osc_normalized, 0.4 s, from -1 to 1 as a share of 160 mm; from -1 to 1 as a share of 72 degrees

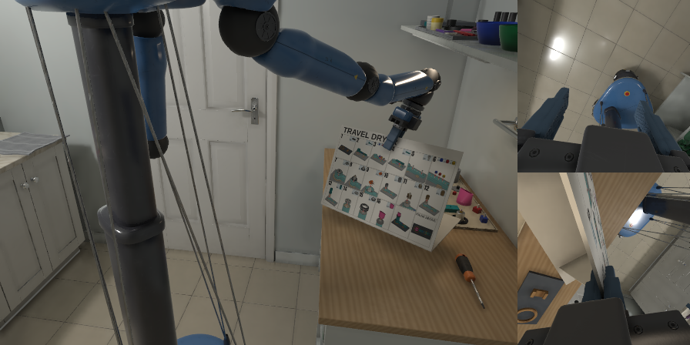R 658 -240 1125, -32 23 -92, -94 5 34, 7. L 81 564 997, 0 0 -100, 80 -60 0, 94. Base. Camera -411 -776 1547, 61 67 -42, 74 -68 0

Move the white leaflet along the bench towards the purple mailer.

[0.050, -0.186, 0.105, -0.179, -0.007, 0.498, 1.00, 0.000, 0.000, 0.000, 0.000, 0.000, 0.000, -1.00, 0.000, 0.000, 0.000]
